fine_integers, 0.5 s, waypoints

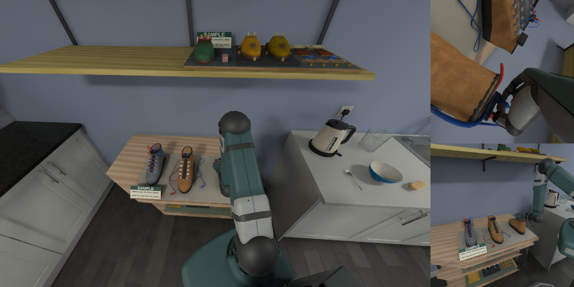R 528 -170 189, 56 -78 -26, 82 58 3, 0, tips 17 36 106, 19 57 107, 6 45 63. Base. Head -25 44. Camera 14 138 900, 66 -31 -69, -43 -90 0
52829,-17033,18878,8802,16587,-6406,0,1651,3616,10565,1856,5653,10732,631,4468,6275,0,0,0,-4435,7595

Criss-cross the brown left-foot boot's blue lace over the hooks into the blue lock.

52600,-17178,18006,8791,16632,-6412,59,1925,5241,9567,2151,4073,9747,631,4525,6218,-10,0,0,-4266,7619
